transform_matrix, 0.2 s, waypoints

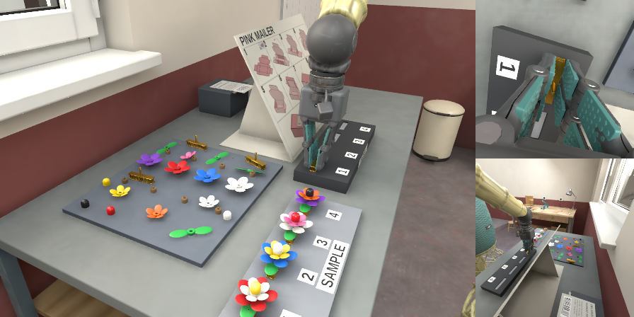R 535 -152 51, 0 1 -100, 95 -32 0, 12. Base. Camera 594 529 404, 13 -87 -48, -99 -16 1
matrix: 0.322 0.947 0.003 0.535 0.947 -0.322 0.005 -0.152 0.006 0.001 -1.000 0.051; gripper: 0.012
base: 0.000 0.000 0.000

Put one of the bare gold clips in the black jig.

matrix: 0.322 0.947 0.003 0.536 0.947 -0.322 0.005 -0.151 0.006 0.002 -1.000 0.047; gripper: 0.009
